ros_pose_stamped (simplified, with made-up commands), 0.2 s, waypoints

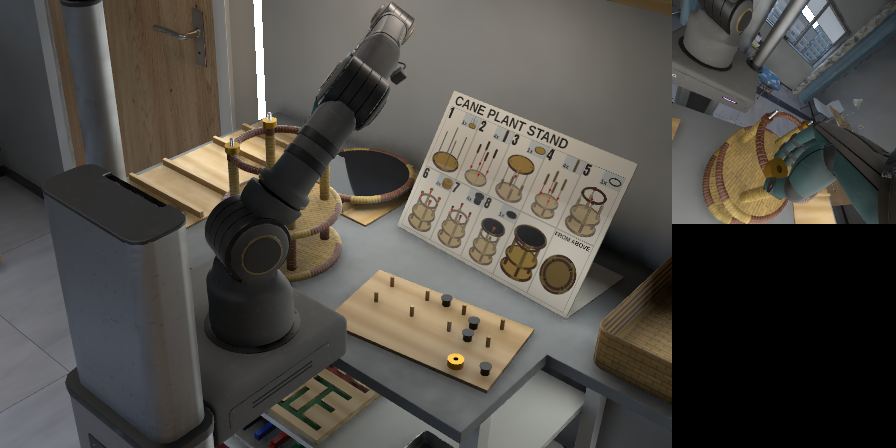R 428 161 271, 0 0 -100, -84 54 0, 23, tips 12 20 104, 18 55 106, 4 55 105. Base. Camera -671 -830 1005, 63 56 -53, 67 -74 1
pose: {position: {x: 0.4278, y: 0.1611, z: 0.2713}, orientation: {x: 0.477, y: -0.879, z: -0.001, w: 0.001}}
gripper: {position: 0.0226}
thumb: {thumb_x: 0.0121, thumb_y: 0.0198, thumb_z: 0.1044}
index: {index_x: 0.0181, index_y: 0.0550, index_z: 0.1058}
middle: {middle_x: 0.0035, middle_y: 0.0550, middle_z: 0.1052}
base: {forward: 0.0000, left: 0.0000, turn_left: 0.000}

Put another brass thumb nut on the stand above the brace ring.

pose: {position: {x: 0.4390, y: 0.1990, z: 0.2817}, orientation: {x: 0.512, y: -0.859, z: 0.000, w: 0.001}}
gripper: {position: 0.0075}
thumb: {thumb_x: 0.0141, thumb_y: 0.0268, thumb_z: 0.1034}
index: {index_x: 0.0172, index_y: 0.0506, index_z: 0.1044}
middle: {middle_x: 0.0036, middle_y: 0.0534, middle_z: 0.1056}
base: {forward: -0.0001, left: 0.0000, turn_left: 0.000}
